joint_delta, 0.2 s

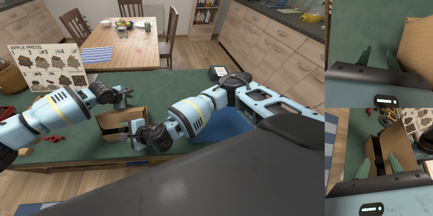R joints 99 23 -108 123 4 -58 32, 429 72 129, 58 62 -53, 75 -15 65, 52. L joints 100 23 -90 82 67 -48 -43, 620 18 95, 36 -42 -83, -87 17 -47, 45. Torso joints 401. Base. Head -19 54. Camera 184 -24 576, 56 -19 -81, -32 -95 0

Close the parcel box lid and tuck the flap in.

R483497491489478501505501 L480532499564366550578500 B500500500 E501500
